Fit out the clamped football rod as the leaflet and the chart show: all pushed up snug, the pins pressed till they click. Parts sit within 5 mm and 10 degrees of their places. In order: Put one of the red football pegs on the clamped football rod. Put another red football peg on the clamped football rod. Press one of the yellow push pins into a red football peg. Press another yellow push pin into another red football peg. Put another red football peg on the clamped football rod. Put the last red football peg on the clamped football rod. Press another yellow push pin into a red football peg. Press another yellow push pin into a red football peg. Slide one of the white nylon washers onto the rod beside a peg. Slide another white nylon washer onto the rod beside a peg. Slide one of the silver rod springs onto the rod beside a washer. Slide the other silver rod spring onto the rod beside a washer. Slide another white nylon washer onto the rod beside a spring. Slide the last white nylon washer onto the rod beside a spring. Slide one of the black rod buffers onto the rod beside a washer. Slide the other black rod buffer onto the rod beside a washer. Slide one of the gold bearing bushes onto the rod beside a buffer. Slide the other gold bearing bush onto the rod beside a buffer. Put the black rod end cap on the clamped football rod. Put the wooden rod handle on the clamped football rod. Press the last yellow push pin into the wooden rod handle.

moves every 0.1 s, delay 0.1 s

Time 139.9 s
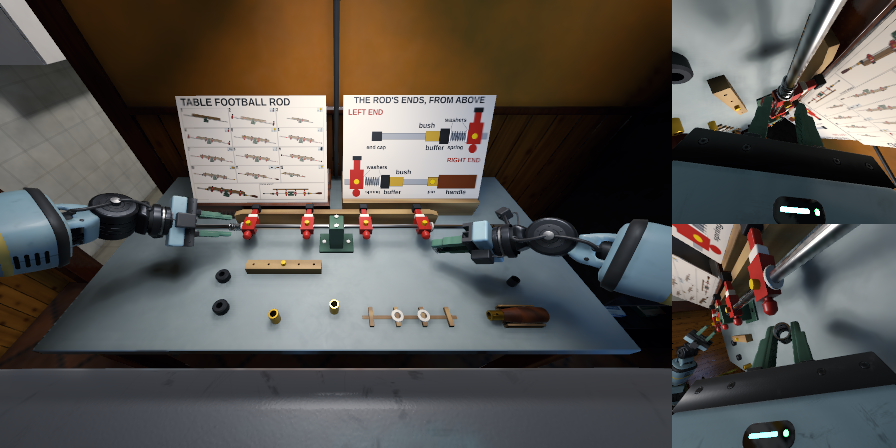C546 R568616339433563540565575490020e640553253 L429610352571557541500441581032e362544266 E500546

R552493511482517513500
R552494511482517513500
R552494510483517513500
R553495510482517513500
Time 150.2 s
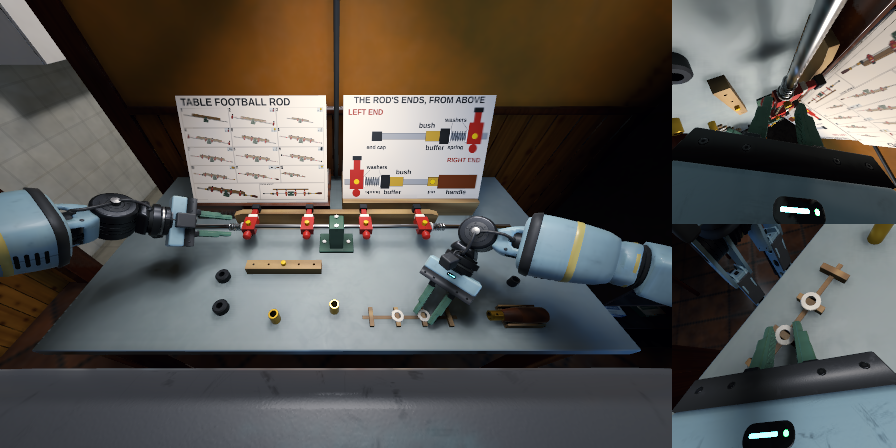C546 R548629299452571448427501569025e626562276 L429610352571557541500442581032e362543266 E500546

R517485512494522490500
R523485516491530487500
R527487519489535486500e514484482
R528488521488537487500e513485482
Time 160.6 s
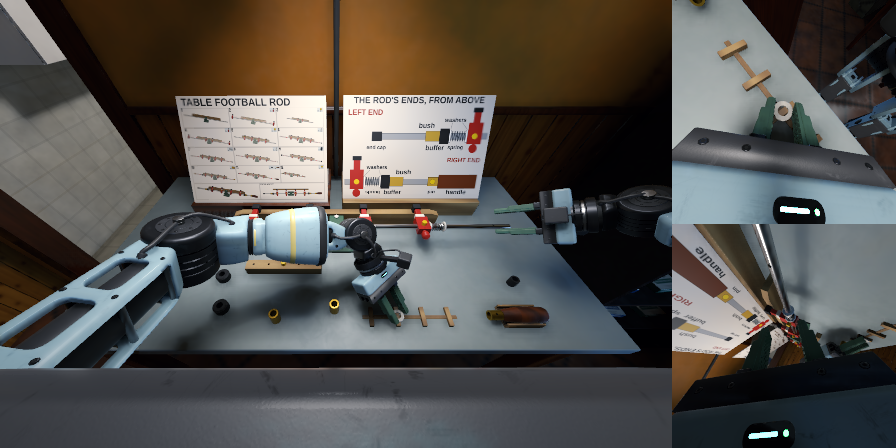C546 R596601345430557542499559419038e642548248 L535630300547571447426500433025e438573306 E500546

L494491502499497502500
L483486506497490505500
L471483509495483508500
L460484513494477511500
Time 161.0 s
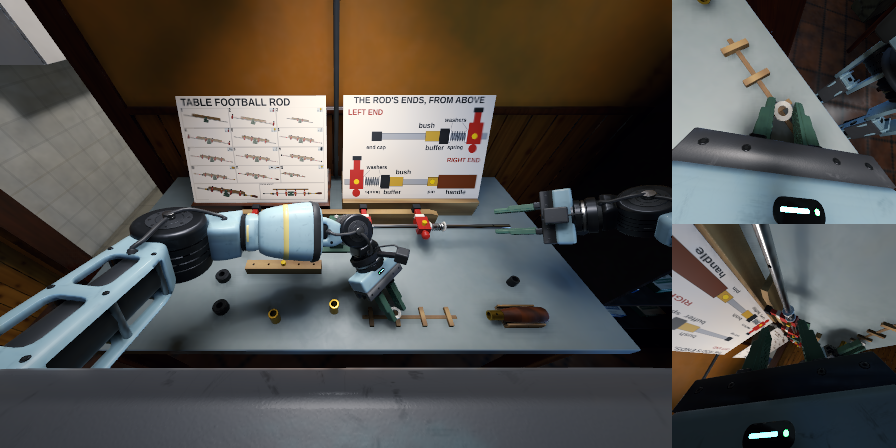C546 R596601345429557542499559419038e642548248 L530626302549572451434494425025e428567307 E500546

L453485515492474512500e452471498
L451487516491472511500
L451489516491472511500
L450490516490471510500
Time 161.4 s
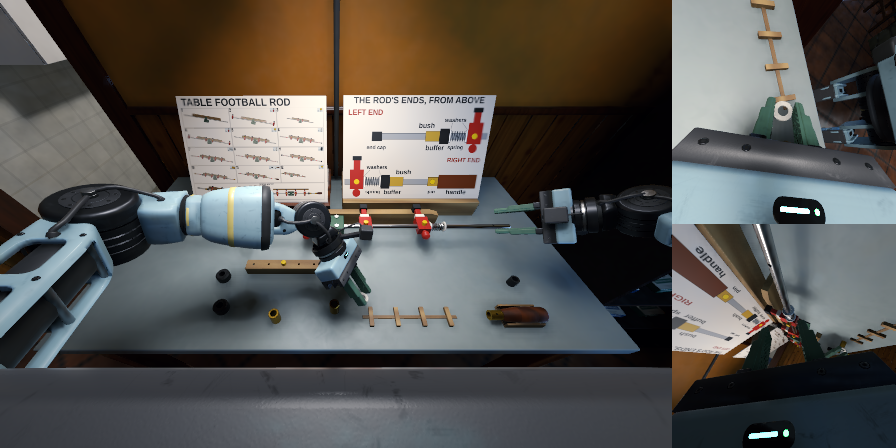C546 R596601345430557542499559419038e642548248 L510619309554576463471476407025e407556305 E500546

L449490517490471508500
L448491517490471507500
L449492517489470506500e459483475
L449493517488470505500e462484473
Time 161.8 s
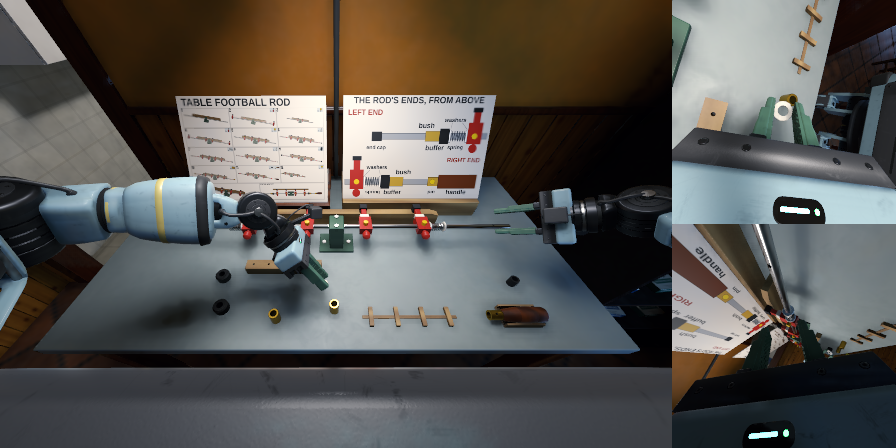C546 R596601345429557542499559419038e642548248 L487615316558578477517460410025e387548295 E500546

L449493518488470504500
L448493518488470503500
L449494517488471501500
L449495517488471500500
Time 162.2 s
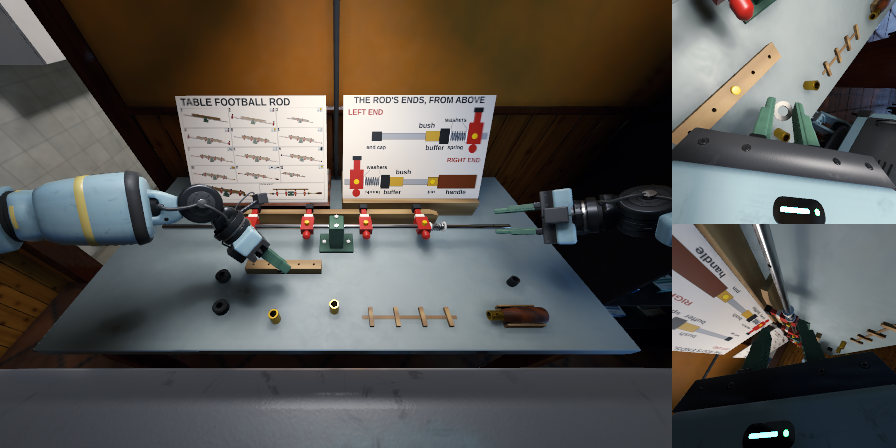C546 R596600345429557542499559419038e642547247 L464612324562578490556447436025e372544281 E500546

L449495517488471499500
L449495517487471497500
L449496517487471496500e483499472
L448496518487472495500e487499476
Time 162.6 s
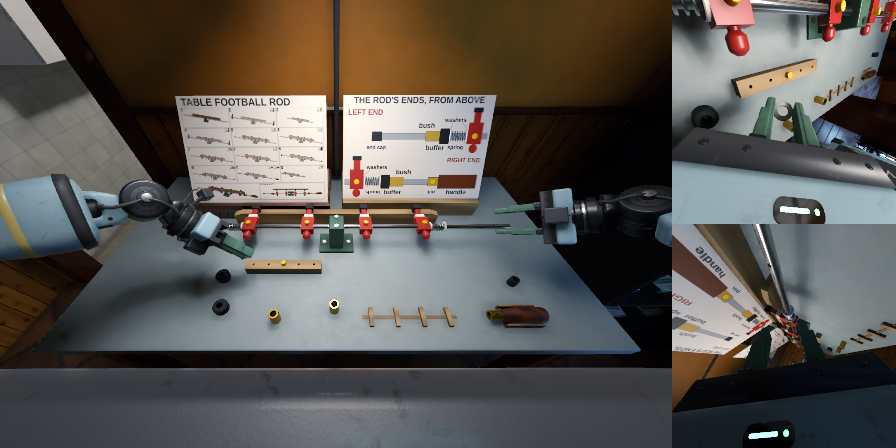C546 R596601345430557542499559419038e642548247 L441610331565576504574437478025e362544267 E500546

L448496518487472494500e489501478
L448497517486472492500
L448499517486473491500
L448499518486473490500
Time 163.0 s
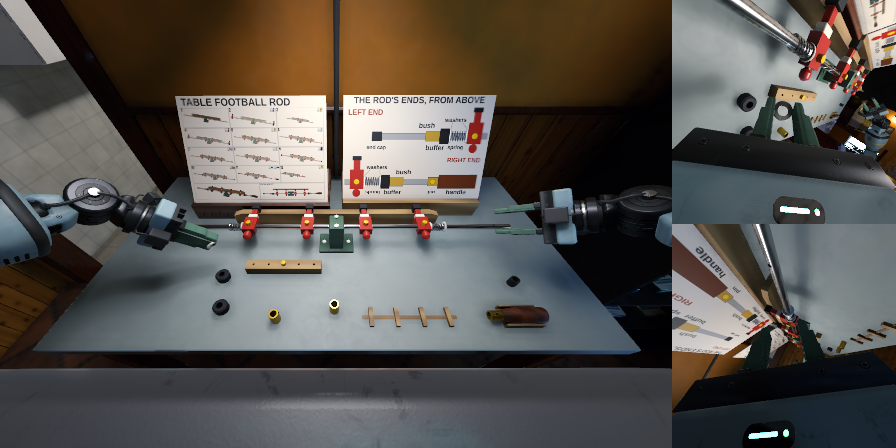C546 R596601345430557542499559419038e642548247 L418608339568571518567429524025e358546258 E500546

L448499518485473489500
L448500518485474488500
L448502517485475487500
R500500500 L450504517486476486500
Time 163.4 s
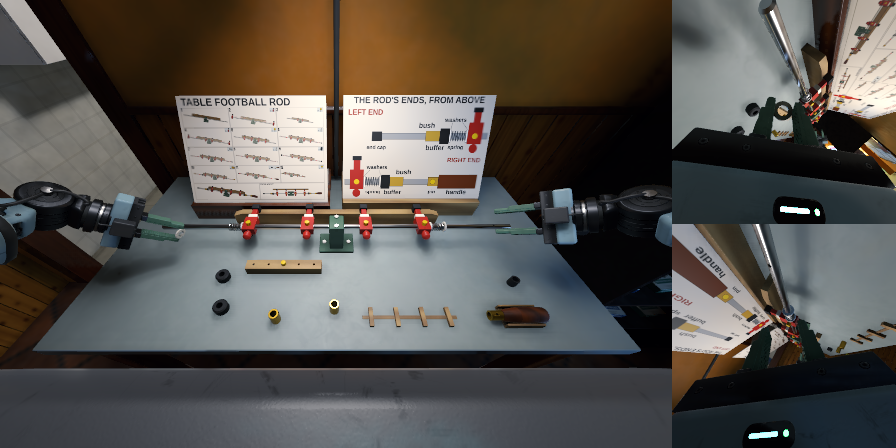C546 R596600345430557542499559419038e642548247 L395608347570564531536430562025e358548257 E500546

L454506516487478486500
L465506512490484489500e506505514
L478505508493490493500
L490503504497495497500
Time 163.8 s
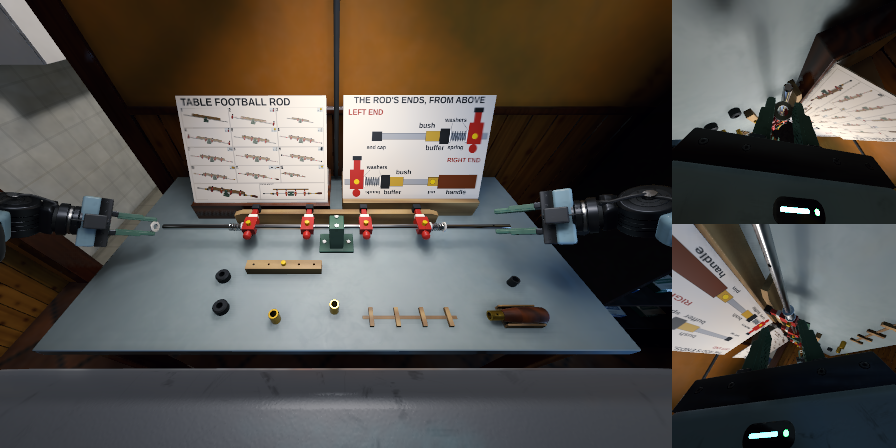C546 R596600345430557542499559419038e642547247 L377610353571557540504439580025e360551263 E500546

hold
hold
hold
hold
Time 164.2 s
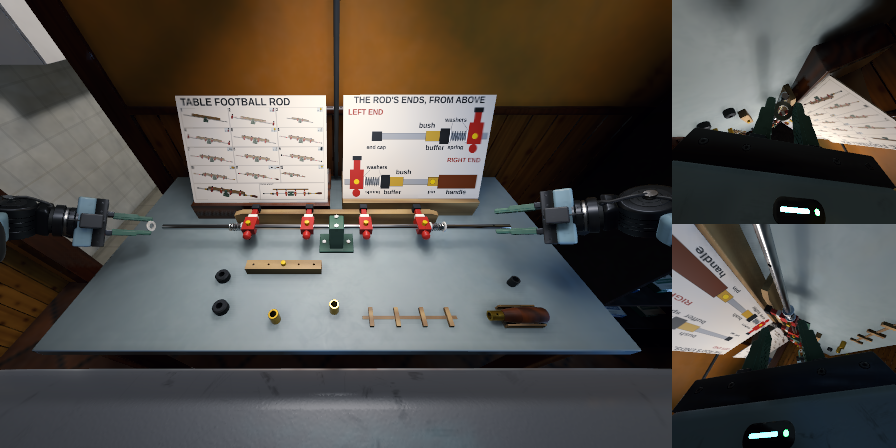C546 R596600345430557542499559419038e642547247 L375611353571557541501441581025e360551263 E500546

L500502502
L501505505
L502510507499500500500
L503512509
L504510507
